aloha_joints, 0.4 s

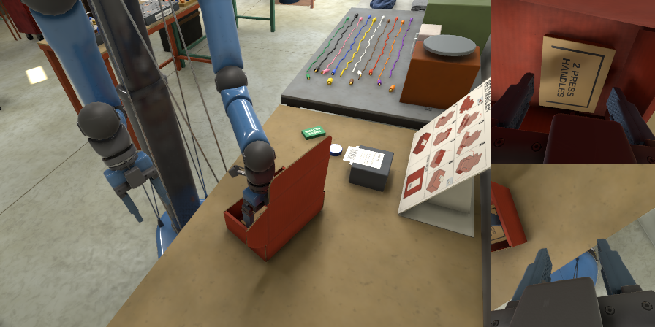R joints 21 -18 142 7 -105 -8, 353 -290 231, 34 0 -94, -16 -99 -6, 60. L joints -34 19 70 0 -89 30, 472 -46 56, 0 -1 -100, -7 -100 1, 94. Torso joints 787. Base. Camera 860 -445 763, -55 50 -67, 73 68 -9
[-0.588, 0.330, 1.229, 0.004, -1.555, 0.521, 1.00, 0.366, -0.306, 2.470, 0.129, -1.837, -0.139, 0.64, 0.787, 0.000, 0.000, 0.000]

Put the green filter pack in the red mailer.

[-0.581, 0.289, 1.495, 0.004, -1.777, 0.541, 0.97, 0.364, -0.306, 2.472, 0.129, -1.837, -0.138, 0.64, 0.787, 0.000, 0.000, 0.000]
